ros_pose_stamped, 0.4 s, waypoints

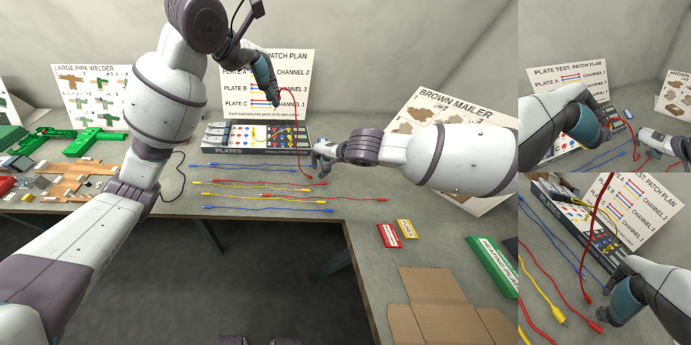R 671 -213 829, 3 -7 -100, 96 29 1, 15, tips 22 33 154, 23 82 155, 8 54 93. L 695 -22 1107, -10 -50 -86, -99 13 4, 0, tips 23 -45 153, 25 -71 155, 9 -56 78. Base. Camera 222 3 1352, 63 3 -78, 4 -100 0
right_pose: {position: {x: 0.6707, y: -0.2127, z: 0.8291}, orientation: {x: 0.597, y: 0.801, z: -0.018, w: 0.032}}
right_gripper: {position: 0.0146}
right_thumb: {thumb_x: 0.0215, thumb_y: 0.0335, thumb_z: 0.1536}
right_index: {index_x: 0.0228, index_y: 0.0824, index_z: 0.1548}
right_middle: {middle_x: 0.0084, middle_y: 0.0545, middle_z: 0.0926}
left_pose: {position: {x: 0.6946, y: -0.0217, z: 1.1071}, orientation: {x: 0.639, y: -0.722, z: 0.162, w: 0.211}}
left_gripper: {position: 0.0000}
left_thumb: {thumb_x: 0.0227, thumb_y: -0.0454, thumb_z: 0.1530}
left_index: {index_x: 0.0250, index_y: -0.0715, index_z: 0.1545}
left_middle: {middle_x: 0.0087, middle_y: -0.0560, middle_z: 0.0783}
base: {forward: 0.0000, left: 0.0000, turn_left: 0.000}

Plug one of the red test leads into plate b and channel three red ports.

right_pose: {position: {x: 0.6595, y: -0.1852, z: 0.8111}, orientation: {x: 0.580, y: 0.813, z: -0.016, w: 0.056}}
right_thumb: {thumb_x: 0.0217, thumb_y: 0.0334, thumb_z: 0.1536}
right_index: {index_x: 0.0234, index_y: 0.0829, index_z: 0.1548}
right_middle: {middle_x: 0.0088, middle_y: 0.0548, middle_z: 0.0927}
left_pose: {position: {x: 0.6946, y: -0.0217, z: 1.1111}, orientation: {x: 0.640, y: -0.722, z: 0.160, w: 0.209}}
left_thumb: {thumb_x: 0.0252, thumb_y: -0.0615, thumb_z: 0.1478}
left_index: {index_x: 0.0271, index_y: -0.0570, index_z: 0.1492}
left_middle: {middle_x: 0.0087, middle_y: -0.0550, middle_z: 0.0791}
base: {forward: 0.0001, left: -0.0003, turn_left: 0.000}
